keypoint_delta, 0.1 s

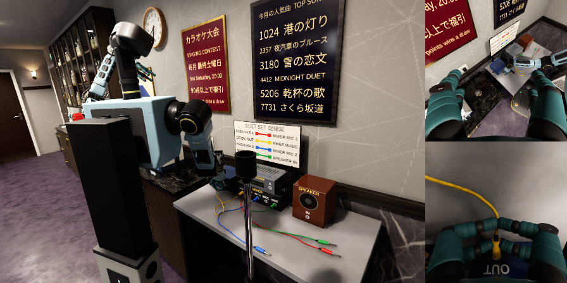R -9 636 1132, 0 100 0, -69 0 73, 0, tips 19 -4 108, 19 7 108, -19 11 107, -19 -11 108. L -358 -45 1263, 75 66 1, 1 0 -100, 112, tips 19 66 131, 19 -66 131, -19 -66 131, -19 66 131. Base. Camera 651, -2 28 96, 100 8 0

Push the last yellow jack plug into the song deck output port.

R500501500504499497498499504t500489500i500506499m500504500r500497499 L500500500 B500500500
